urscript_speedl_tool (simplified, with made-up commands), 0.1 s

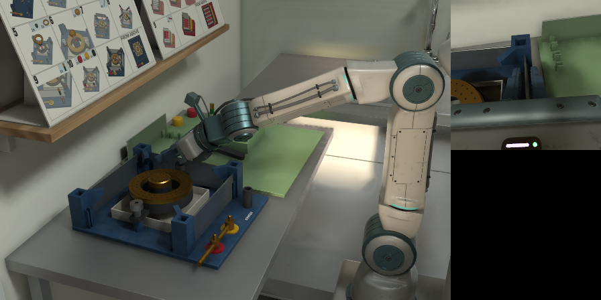R -148 553 1116, -77 53 35, 41 0 91, 15. Base. Camera 623, 0 43 90, 100 1 0

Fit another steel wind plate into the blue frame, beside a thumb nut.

speedl(in_tool([0.088, 0.006, -0.047, -0.04, 0.00, 0.11]), a=5)
rq_move(221)
set_base([0.000, 0.000, 0.00])
